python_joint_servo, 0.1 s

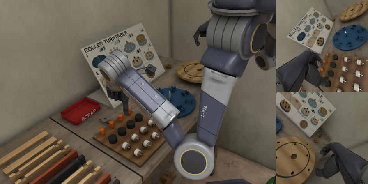R joints 65 27 -37 109 38 -95 -23, 442 -349 955, 0 0 -100, 98 21 0, 52, tips 15 14 124, 24 80 126, 6 82 125, -10 40 66, -21 39 60. L joints 82 31 -61 112 58 -95 -36, 404 286 947, 0 1 -100, -78 63 0, 35, tips 15 -12 125, 15 -80 125, 6 -43 74, -10 -40 66, -21 -39 60. Torso joints 614. Base. Camera -106 714 1413, 61 -59 -53, -74 -67 -9
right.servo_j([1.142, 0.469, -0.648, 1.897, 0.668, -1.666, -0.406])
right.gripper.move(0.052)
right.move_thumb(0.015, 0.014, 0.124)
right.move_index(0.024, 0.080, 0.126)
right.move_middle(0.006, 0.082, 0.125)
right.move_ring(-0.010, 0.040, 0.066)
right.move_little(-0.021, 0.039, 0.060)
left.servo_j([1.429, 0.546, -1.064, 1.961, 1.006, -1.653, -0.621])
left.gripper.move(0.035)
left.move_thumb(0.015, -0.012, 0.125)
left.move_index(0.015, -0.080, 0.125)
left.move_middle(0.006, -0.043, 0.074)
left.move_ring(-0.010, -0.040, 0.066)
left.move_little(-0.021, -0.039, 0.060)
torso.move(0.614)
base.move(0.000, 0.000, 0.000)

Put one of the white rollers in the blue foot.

right.servo_j([1.148, 0.462, -0.649, 1.892, 0.670, -1.663, -0.423])
right.gripper.move(0.034)
right.move_thumb(0.016, 0.030, 0.122)
right.move_index(0.023, 0.073, 0.125)
right.move_middle(0.006, 0.074, 0.124)
right.move_ring(-0.010, 0.040, 0.064)
right.move_little(-0.021, 0.039, 0.059)
left.servo_j([1.536, 0.462, -1.210, 1.972, 1.070, -1.723, -0.904])
left.gripper.move(0.024)
left.move_thumb(0.015, -0.021, 0.125)
left.move_index(0.015, -0.075, 0.125)
left.move_little(-0.021, -0.038, 0.060)
